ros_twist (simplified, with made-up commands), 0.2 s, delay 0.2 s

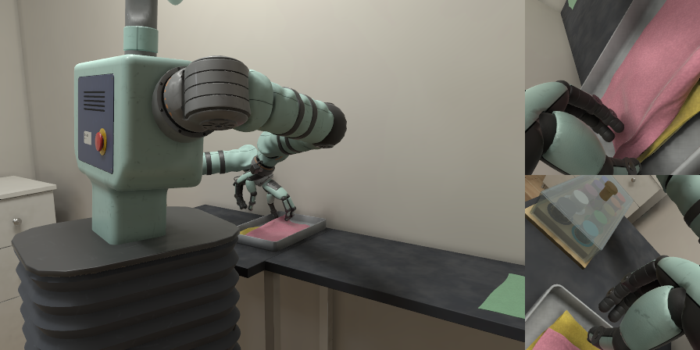R 380 195 98, 0 0 -100, -22 98 0, 16, tips 13 25 104, 17 53 105, 3 54 105. L 537 244 31, 20 5 -98, -34 94 -2, 28, tips 12 -19 104, 18 -59 105, 4 -60 105. Base. Camera -328 -924 429, 55 81 -18, 82 -57 -2

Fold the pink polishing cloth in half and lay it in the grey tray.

right_twist: {linear: {x: 0.000, y: 0.000, z: 0.000}, angular: {x: 0.00, y: 0.00, z: 0.00}}
right_gripper: {position: 0.016}
right_thumb: {thumb_x: 0.000, thumb_y: 0.000, thumb_z: 0.000}
right_index: {index_x: 0.000, index_y: 0.000, index_z: 0.000}
right_middle: {middle_x: 0.000, middle_y: 0.000, middle_z: 0.000}
left_twist: {linear: {x: 0.002, y: 0.005, z: -0.006}, angular: {x: 0.00, y: 0.00, z: 0.00}}
left_gripper: {position: 0.013}
left_thumb: {thumb_x: 0.000, thumb_y: -0.011, thumb_z: 0.000}
left_index: {index_x: 0.000, index_y: 0.014, index_z: 0.000}
left_middle: {middle_x: 0.000, middle_y: 0.015, middle_z: 0.000}
cmd_vel: {linear: {x: 0.000, y: 0.000}, angular: {z: 0.00}}
